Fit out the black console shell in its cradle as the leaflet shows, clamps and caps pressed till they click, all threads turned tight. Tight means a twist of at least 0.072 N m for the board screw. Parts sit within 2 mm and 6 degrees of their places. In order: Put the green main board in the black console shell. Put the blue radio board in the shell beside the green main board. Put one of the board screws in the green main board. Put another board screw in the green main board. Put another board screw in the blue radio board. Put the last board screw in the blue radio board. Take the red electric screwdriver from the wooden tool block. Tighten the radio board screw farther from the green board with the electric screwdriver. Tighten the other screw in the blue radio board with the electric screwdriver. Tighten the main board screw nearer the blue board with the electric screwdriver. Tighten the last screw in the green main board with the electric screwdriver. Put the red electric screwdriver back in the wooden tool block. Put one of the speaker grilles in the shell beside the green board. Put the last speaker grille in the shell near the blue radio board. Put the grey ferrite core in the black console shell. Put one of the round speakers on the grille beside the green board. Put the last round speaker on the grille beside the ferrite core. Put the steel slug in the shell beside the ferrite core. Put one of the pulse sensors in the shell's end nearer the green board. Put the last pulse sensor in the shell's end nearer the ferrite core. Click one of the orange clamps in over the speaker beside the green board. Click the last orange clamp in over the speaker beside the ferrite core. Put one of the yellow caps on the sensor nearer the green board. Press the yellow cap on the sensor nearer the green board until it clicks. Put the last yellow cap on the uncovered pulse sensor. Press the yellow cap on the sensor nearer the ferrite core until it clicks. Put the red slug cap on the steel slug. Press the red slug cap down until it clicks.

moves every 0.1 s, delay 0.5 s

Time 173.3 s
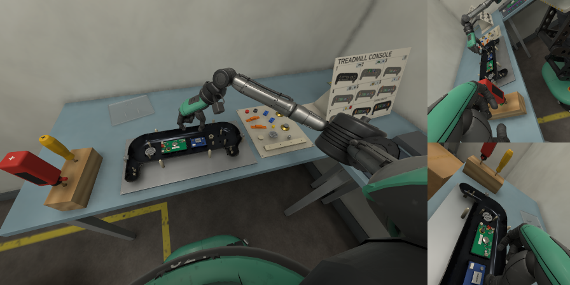C552 R486607352497600500400497502029t515516625i515577625m506543574r490540566l478539560e579568308 L373575278499600500413499451015t517475607i517432608m506457574r490459566l479461559e382517195 E485547

hold
hold
hold
hold
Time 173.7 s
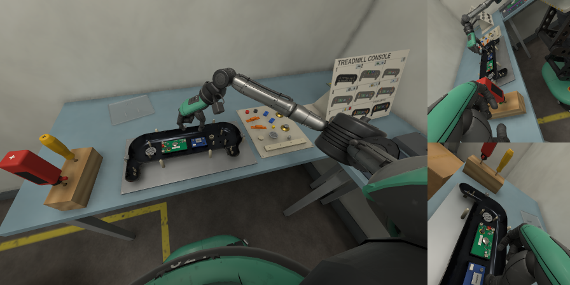C552 R487607353498600500400498502029t515516625i515577625m506543574r490540566l478539560e581568309 L373576278500600500413500451015t517475607i517432608m506457574r490459566l479461559e384517195 E485547

R517500503t500497500i500504501
R535500505
R547500506i500503500
R552500507
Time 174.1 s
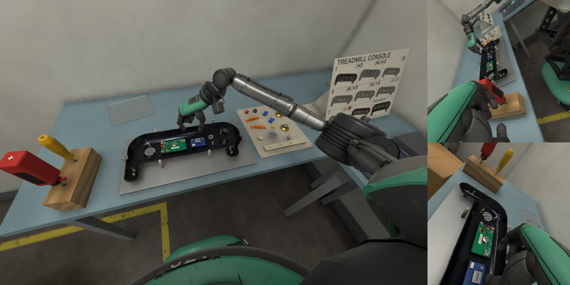C552 R487607352498600500400498502029t515516625i515577625m506543574r490540566l478539560e580568308 L373576278500600500413500451015t517475607i517432608m506457574r490459566l479461559e383517195 E485547

R554500508
R554500508500500499500
R553500509
R553500508499500499500e524487486
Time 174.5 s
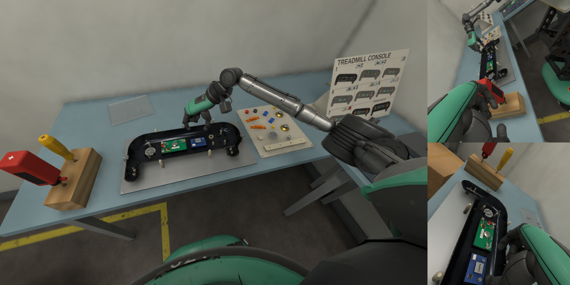C552 R494607354498600500400498502032t514515625i515580626m506544574r490540566l478539560e586567306 L373576278500600500413500451015t517475607i517432608m506457574r490459566l479461559e383517195 E485547

R554500508e522486487
R554500508e519487487
R554500508500500499500
R554500508
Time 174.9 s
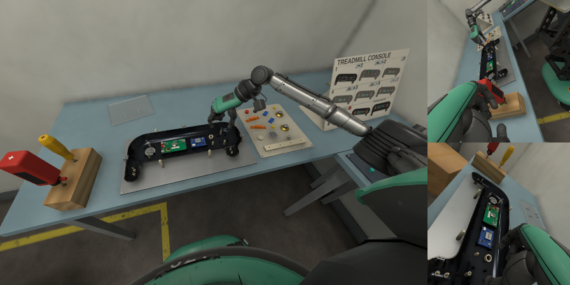C552 R520607357498600501400498502033t514514625i515580625m506544574r490540566l478539560e602563297 L373576278500600500413500451015t517475607i517432608m506457574r490459566l479461559e383517195 E485547

R554501508
R552503508
R544514507
R535527505
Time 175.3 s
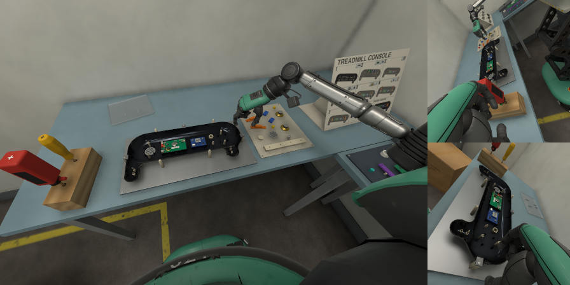C552 R540607360498600500400498502033t514514625i515580625m506544574r490540566l478539560e609558293 L373575278500600500413500451015t517475607i517432608m506457574r490459566l479461559e383517195 E485547

R519531503500499499500
R506526501
R500515500500500499500
hold
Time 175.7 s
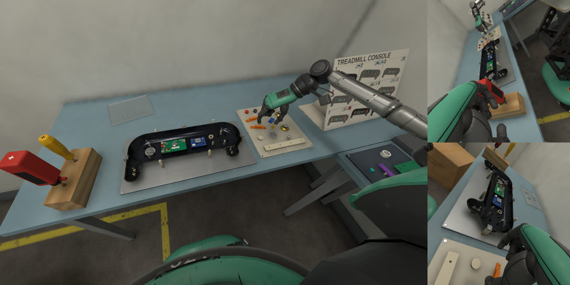C552 R564608364499600501400499502033t514514625i515580625m506544574r490540566l478539560e614555288 L373576278500600500413500451015t517475607i517432608m506457574r490459566l479461559e383517195 E485547

hold
hold
R500505500
R500509500
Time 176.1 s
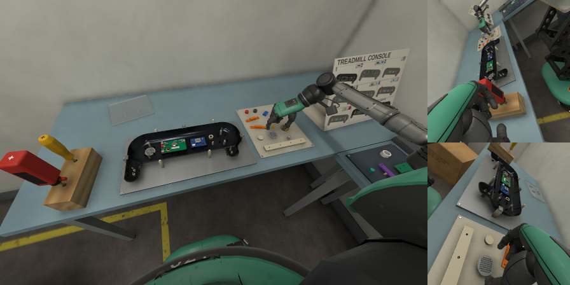C552 R573619365499600500400499501033t514514625i515580625m506544574r490540566l478539560e613558288 L373576278500600500413500451015t517475607i517432608m506457574r490459566l479461559e383517195 E485547

R500511500
R499511500
R499511500
R500509500
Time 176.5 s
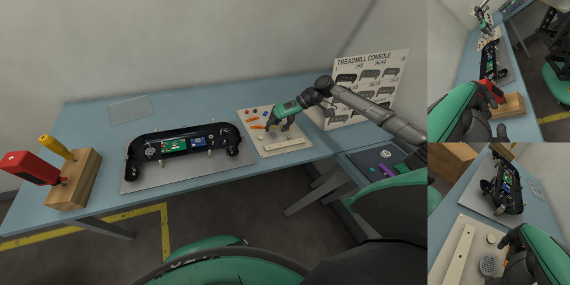C552 R573621365500600500400500501033t514514625i515580625m506544574r490540566l478539560e613559288 L373576278500600500413500451015t517475607i517432608m506457574r490459566l479461559e383517195 E485547

R501505500
hold
hold
hold
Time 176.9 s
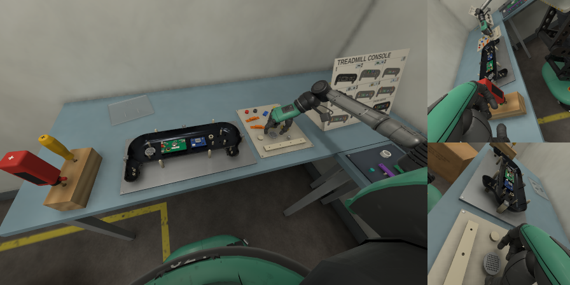C552 R573626365500600500400500501033t514514625i515580625m506544574r490540566l478539560e611561289 L373576278500600500413500451015t517475607i517432608m506457574r490459566l479461559e383517195 E485547

Rt501506500i500495500
hold
Ri500495500
Rt500504500i500495500
Rt500504500
Rt500504500i500496500
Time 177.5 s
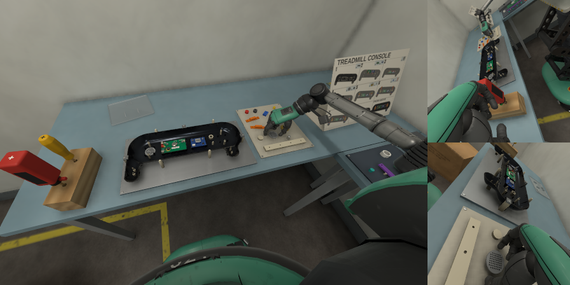C552 R573628365500600500400500501033t514514625i515580625m506544574r490540566l478539560e611562289 L373576278500600500413500451015t517475607i517432608m506457574r490459566l479461559e383517195 E485547

Rt500501500i500499500
Rt500504499i500495499m500500499r500500499l501500499
Rt500507499i501493499m500500497r500500497l501500497
hold
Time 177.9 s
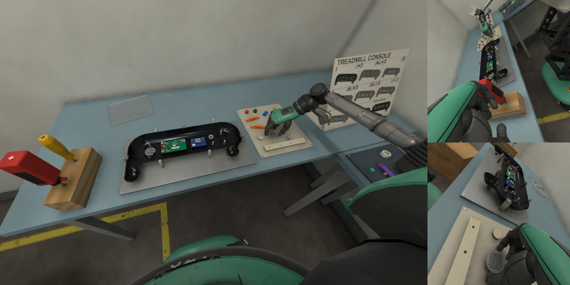C552 R573628365500600500400500501025t515520625i515575625m506544574r490540566l478539560e611562289 L373576278500600500413500451015t517475607i517432608m506457574r490459566l479461559e383517195 E485547

Ri501493499m500500497r500500497
Rt500507499m500500497r500500497l501501497
R499499500i500493499m500500497
R499497500m500500497r500500497
R500494500t501507498m500500497r500501498l500501498
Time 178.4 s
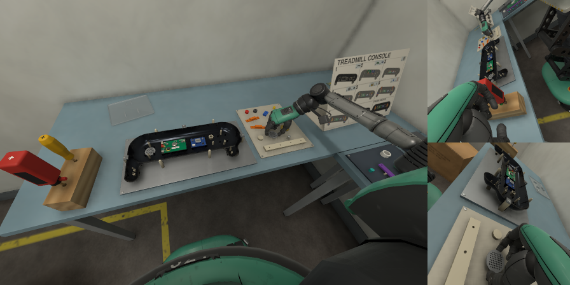C552 R573628365500600500400500501021t515522625i515573625m506544572r490540563l479539557e611562289 L373576278500600500413500451015t517475607i517432608m506457574r490459566l479461559e383517195 E485547

R501493500
R500486499m500501498r500501498e505490500
R500474499e507487499
R495464499e506488500
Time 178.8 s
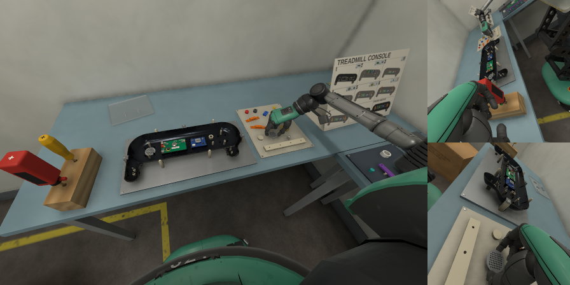C552 R573627365500600500400500501021t515522625i515573625m506544568r490540560l479540554e611561289 L373576278500600500413500451015t517475607i517432608m506457574r490459566l479461559e383517195 E485547

R485460499t500507499m500500499r500501499l500501499e504489500
R472467497e501493503
R460482496e496500506
R452494495499500500500
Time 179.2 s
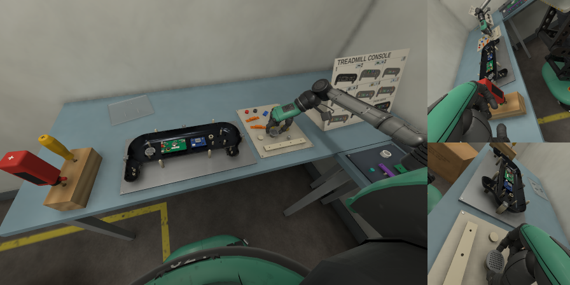C552 R573622365500600500400500501021t515522624i515573625m506544566r490541558l479541553e612559288 L373576278500600500413500451015t517475607i517432608m506457574r490459566l479461559e383517195 E485547

R450498495
R449500494500501500500
R449500494
R450499494
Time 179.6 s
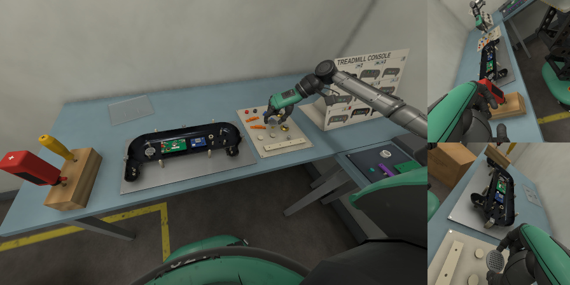C552 R564608364500600500400500502021t515522624i515573625m506544565r490542557l478541552e614555288 L373576278500600500413500451015t517475607i517432608m506457574r490459566l479461559e383517195 E485547

R450499494
R454506495
R461518496500501501500e481510510
R474525497
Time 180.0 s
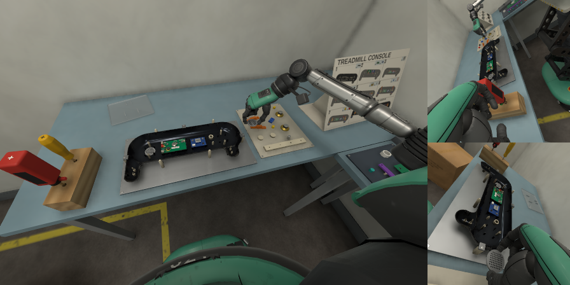C552 R542607362501600500400501502021t515522624i515573625m506544565r490542557l478542552e609558293 L373575278500600500413500451015t517475607i517432608m506457574r490459566l479461559e383517195 E485547

R490526499
R499520499
hold
hold
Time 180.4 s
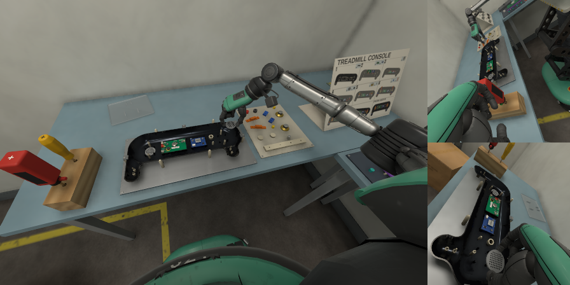C552 R520611360500600499400500503021t515522624i515573625m506544565r490542557l478542552e599564300 L373576278500600500413500451015t517475607i517432608m506457574r490459566l479461559e383517195 E485547

hold
R500500500
hold
hold
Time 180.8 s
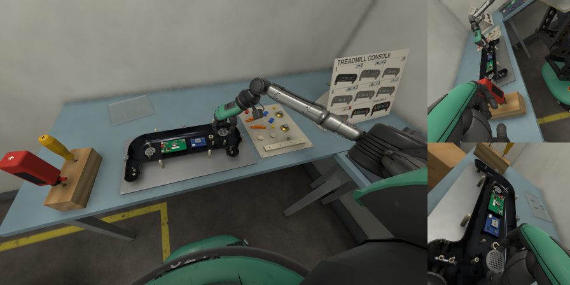C552 R517619359500600499400500503021t515522624i515573625m506544565r490542557l478542552e596567300 L373576278500600500413500451015t517475607i517432608m506457574r490459566l479461559e383517195 E485547

hold
R501502500
R502504499500499501500
R501504499
R501503500500500501500
R500505500
R500507500
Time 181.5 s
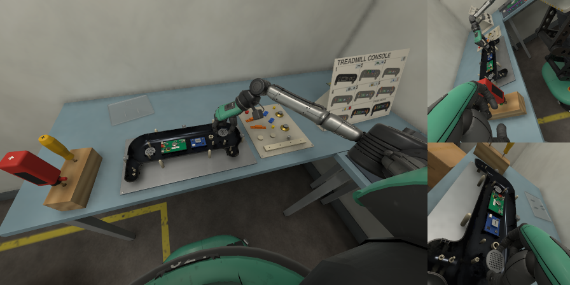C552 R517619359500600499400500503021t515522624i515573625m506544565r490542557l478542552e596567300 L373576278500600500413500451015t517475607i517432608m506457574r490459566l479461559e383517195 E485547

R500508500
R500508500
R500508500
R500507500
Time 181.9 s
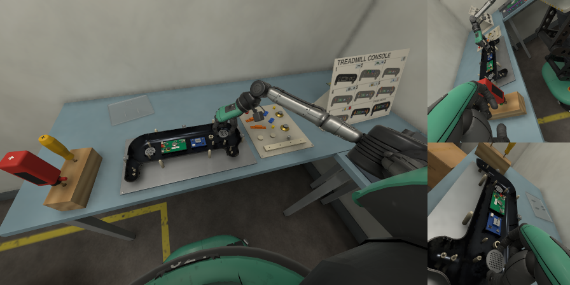C552 R518621359498600499400498503021t515522624i515573625m506544565r490542557l478542552e596568299 L373576278500600500413500451015t517475607i517432608m506457574r490459566l479461559e383517195 E485547

R500506500
R500504500
R500502500
hold
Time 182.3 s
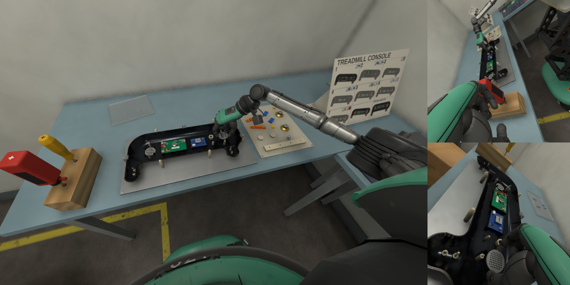C552 R518624359498600499400498503021t515522624i515573625m506544565r490542557l478542552e596569299 L373576278500600500413500451015t517475607i517432608m506457574r490459566l479461559e383517195 E485547

Rt499506499i501492499
hold
Rt499505499i501494499
Rt500502500i500498500
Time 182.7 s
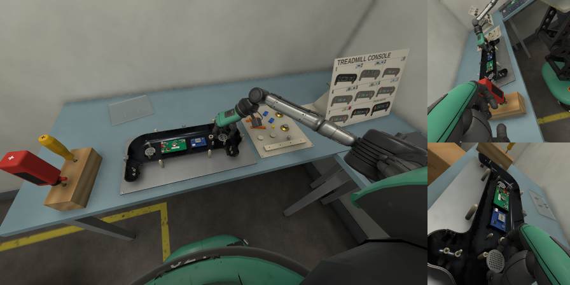C552 R517627359498600499400498503021t515522624i515573625m506544565r490542557l478542552e595570299 L373576278500600500413500451015t517475607i517432608m506457574r490459566l479461559e383517195 E485547

Rt501500500i500501500
Rt501499500i500502500
Rt501498500i500502500
Rt500497500i500502500
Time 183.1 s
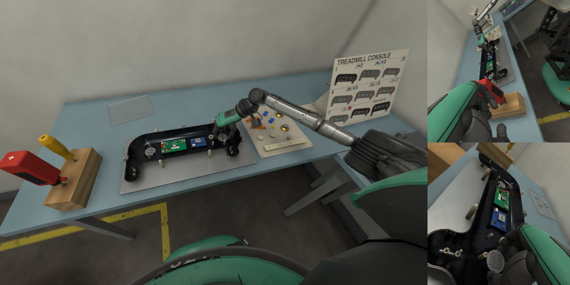C552 R517627359498600499400498503021t515522624i515572625m506544565r490542557l478542552e595570299 L373576278500600500413500451015t517475607i517432608m506457574r490459566l479461559e383517195 E485547

hold
Rt500498500
hold
R500499500t500499500
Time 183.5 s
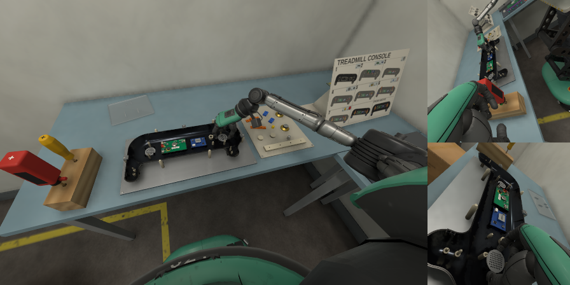C552 R517627359498600499400498503023t515521624i515575625m506544565r490542557l478542552e595570299 L373576278500600500413500451015t517475607i517432608m506457574r490459566l479461559e383517195 E485547

R500497500
R500494500m500500502r500500501l500499501
R501491499m500499505r500499502l500498504
R501480500m500500506r500498506l500499503
R501468502500501500500m500500506l500499503
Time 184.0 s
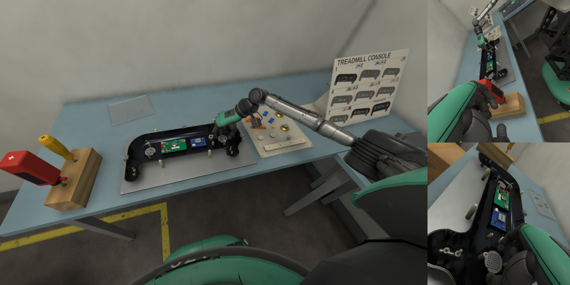C552 R517627359498600499400498503026t515519624i515576625m506544565r490542557l478542552e595570299 L373576278500600500413500451015t517475607i517432608m506457574r490459566l479461559e383517195 E485547

R507461508500505500500t500499500m500500505
R516464516499510500500r500501503l500500502
R522476523499515500500r500500502
R525491527500518500500m500500501r500500502l500500502e508490499
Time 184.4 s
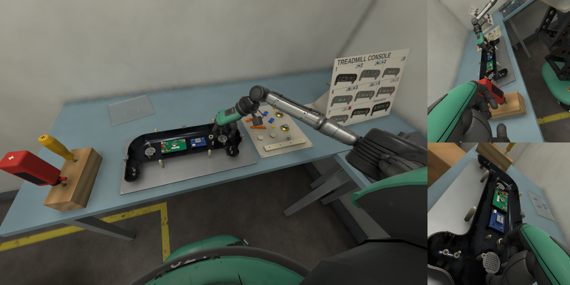C552 R518624359498600499400498503027t515518624i515576625m506544568r490541559l478540554e596569299 L373576278500600500413500451015t517475607i517432608m506457574r490459566l479461559e383517195 E485547

R526498529500518499500
R527499530500518499500l501499502
R526500529500518500500
R526500529501519500500
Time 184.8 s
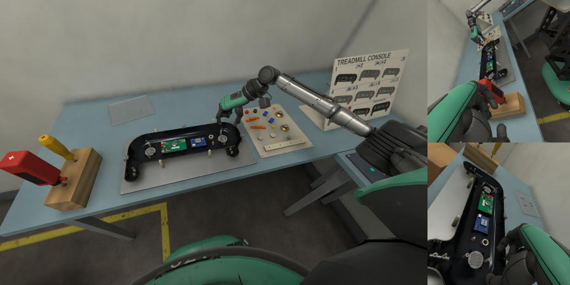C552 R522609364498600499401498513027t515517624i515576625m506543573r490540564l478540557e599564300 L373576279500600500413500451015t517475607i517432608m506457574r490459566l479461559e383517195 E485547

R527500529501519499500
R527500529500518499500
R526500528500518499500
R526499529501518499500
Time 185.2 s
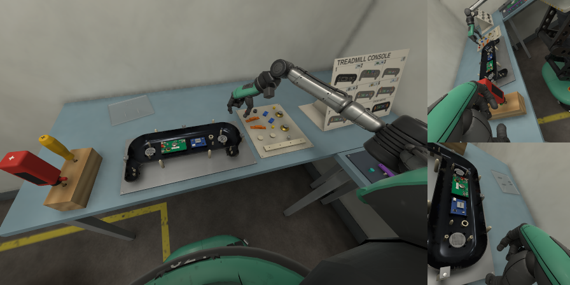C552 R534608377499600499408499540027t515517624i515576625m506543574r490540566l479539559e601561299 L373576279500600500413500451015t517475607i517432608m506457574r490459566l479461559e383517195 E485547

R526500529501518499500
R526503528501518499500
R522514525500516499500
R518526520500513499500
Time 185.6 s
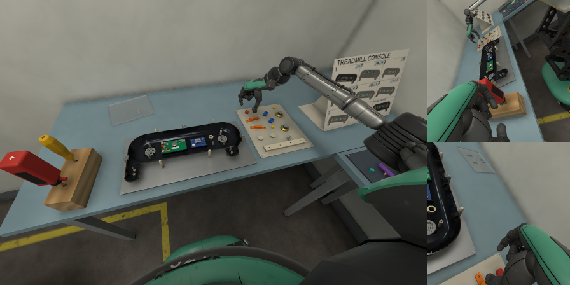C552 R545608389499600499423500564027t515517624i515576625m506543574r490540566l479539559e601560300 L373576279500600500413500451015t517475607i517432608m506457574r490459566l479461559e383517195 E485547

R510530512501508499500
R503527503
R500515499
R500505499
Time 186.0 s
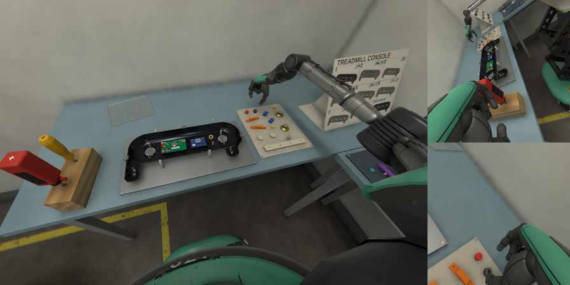C552 R557609402500600500443500582027t515517624i515576625m506543574r490540566l479539559e598560303 L373576279500600500413500451015t517475607i517432608m506457574r490459566l479461559e383517195 E485547

hold
hold
Rt500503500i500497500
Rt500505500i500494500
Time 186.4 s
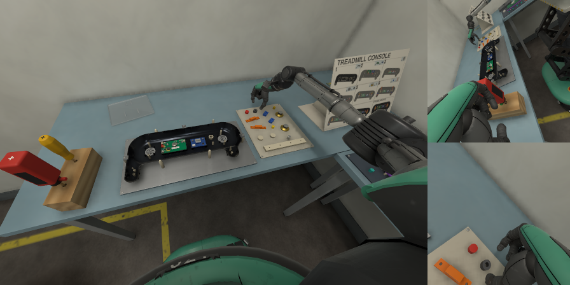C552 R561620406500600500451501587027t515517624i515576625m506543574r490540566l479539559e593563305 L373576278500600500413500451015t517475607i517432608m506457574r490459566l479461559e383517195 E485547

hold
Rt500504500i500496500
Rt500501500i500497499
Rt501506499i501493498m500500498r500500498l500501498
R500500500t500499500i500499500m500500501r500500501l500500501
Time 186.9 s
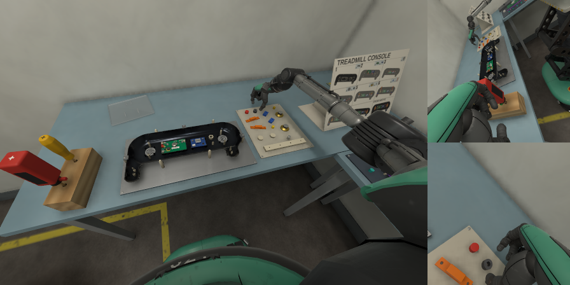C552 R561621406501600500451500587024t515519624i515574626m506543574r490540566l479539559e593563305 L373576279500600500413500451015t517475607i517432608m506457574r490459566l479461559e383517195 E485547

R500505500t500503500i500497500m500500499r499500500l500500499e500498501
R500509500t499499501i499503501m500500501r500500501l500500501
R500511500t500503500i500498500
R499512500t500499500i500502500
R500511500i500501500
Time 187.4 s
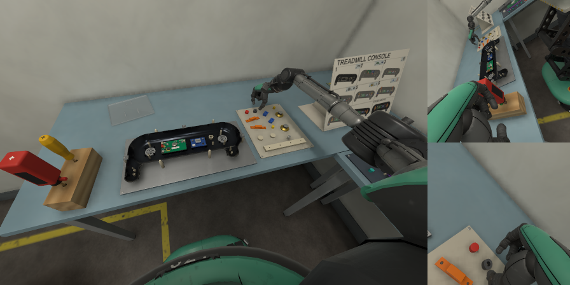C552 R561621406501600500451500587016t515525624i516567624m506543573r490540565l479539558e593563305 L373576279500600500413500451015t517475607i517432608m506457574r490459566l479461559e383517195 E485547

R500510499500500501500
hold
R500501500
hold
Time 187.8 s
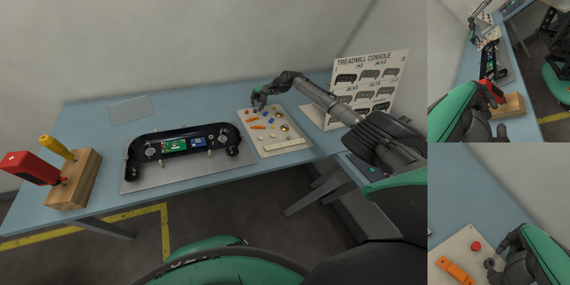C552 R561624406501600500451500587016t515525624i515569625m506543574r490540566l479539559e592563305 L373576279500600500413500451015t517475607i517432608m506457574r490459566l479461559e383517195 E485547

hold
Rt500502500i500498500
Rt500505500i500496500
hold
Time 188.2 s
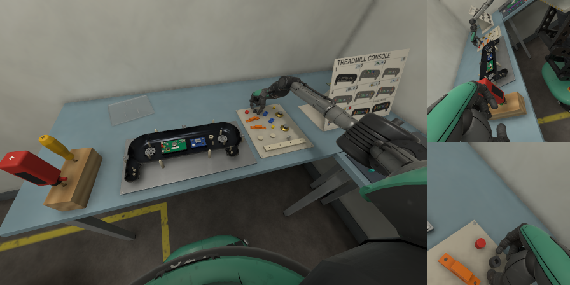C552 R561628406500600500451500587018t515524624i515569625m506543574r490540566l479539559e590565305 L373576279500600500413500451015t517475607i517432608m506457574r490459566l479461559e383517195 E485547

Rt500504500i500496500
Rt500504500i500496500
Ri500496500
Rt500503500i500496500
Rt500501500i500495500
Rt500503499i500497499
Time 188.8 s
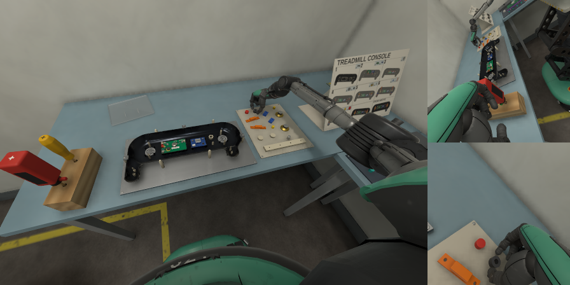C552 R561628406500600500451500587012t515527624i516567625m506543574r490540566l479539559e590565305 L373576279500600500413500451015t517475607i517432608m506457574r490459566l479461559e383517195 E485547

Rt500506498i500495498m500500497r500500497l500500498
hold
Rt500508498i501493498m500500497l501500497
Rt500507499m500500497r500500497
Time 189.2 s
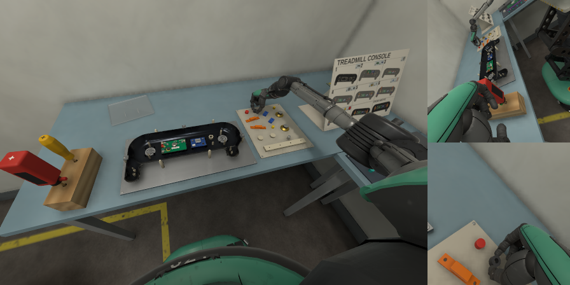C552 R561628406500600500451500587008t515530624i516563626m506543574r490540566l479539559e590565305 L373576279500600500413500451015t517475607i517432608m506457574r490459566l479461559e383517195 E485547

R500498500m500500497l501501498
R500496500m500500497r500500497l500500498
R500493500
R500489500t500504499i501496499m500501498r499501498l500501498
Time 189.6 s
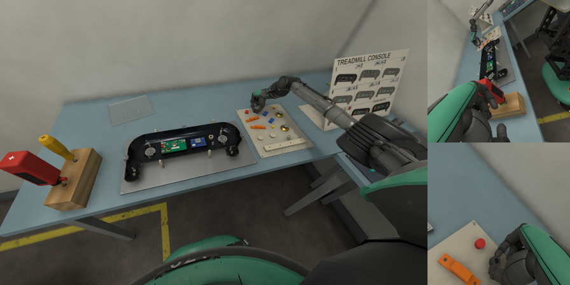C552 R561628406500600500451500587006t515532624i515562625m506543571r491540563l478539557e590565305 L373576279500600500413500451015t517475607i517432608m506457574r490459566l479461559e383517195 E485547

R500477500m500500499r499502499l500501499
R498465498r499501500l500501500
R490460490500499500500m500500501
R481463479500497500500
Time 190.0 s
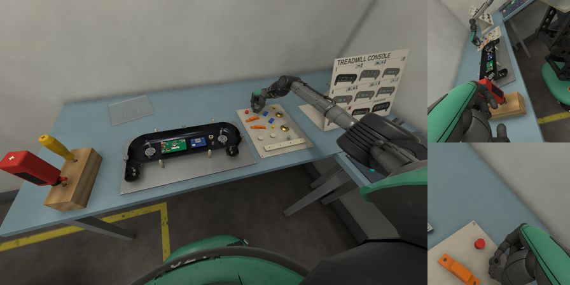C552 R561627406500600500451500587006t515532624i515562625m506544568r491540560l479540555e591564305 L373576279500600500413500451015t517475607i517432608m506457574r490459566l479461559e383517195 E485547

R471476470499496500500
R464491463499495500500t500505499i500495499
R461500460499494500500t500506499i500494499m500500499e513499490
R460501460499494500500t501507498i501493498r500501499
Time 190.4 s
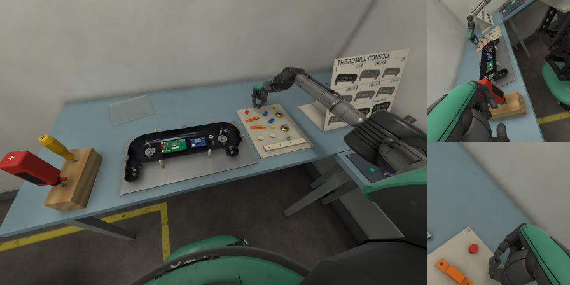C552 R560618405500600500451500587007t515531624i516562625m506544567r490541559l479541554e594562304 L373576278500600500413500451015t517475607i517432608m506457574r490459566l479461559e383517195 E485547

R460500460499495500500t500508498i501492498m500500498l500500499
R461500460499495501500i501491498m500500498r500501498
R461500460499495501500i501492498l500500498
R460500460499494500500
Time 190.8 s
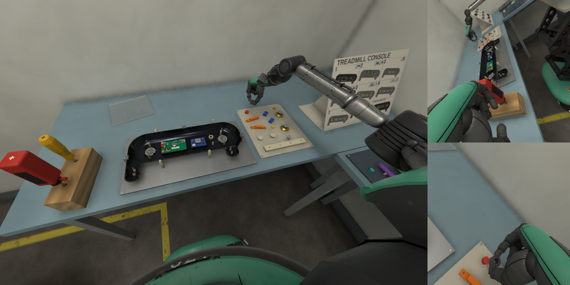C552 R546607392500600501446500584007t515532624i516562625m506544568r490541560l478541554e603559299 L373576279500600500413500451015t517475607i517432608m506457574r490459566l479461559e383517195 E485547

R460501460499494500500
R461502462499495500500
R466512466499496500500e491509503
R473524472499496501500
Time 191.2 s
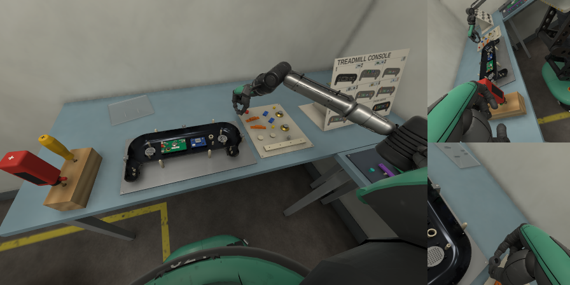C552 R531607376500600500440500580006t515532624i515562626m506544566r490542559l478541553e605560297 L373576278500600500413500451015t517475607i517432608m506457574r490459566l479461559e383517195 E485547

R485528484t500507498i501493498
R495526495500499500500t500505499i501495499r500500501l501500501
R500516500m500500501l501500502
Rm500500502r500500502
